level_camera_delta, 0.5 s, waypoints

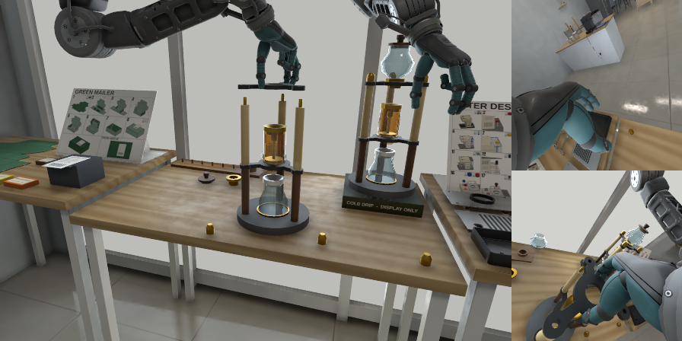R 50 39 799, 2 100 1, 79 -2 61, 72, tips 15 3 124, 24 89 125, 7 91 125, -11 43 56. L 361 72 646, -1 100 0, -45 0 89, 69, tips 15 -5 125, 24 -89 126, 6 -89 125, -10 -40 66. Base. Camera 1146, 0 32 95, 100 -1 0

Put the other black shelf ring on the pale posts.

R500505499500495500485t503539495i498478499m499483498r500500500 L500500499500500500501t500500500i500500500m500499500r500500500 B500500500
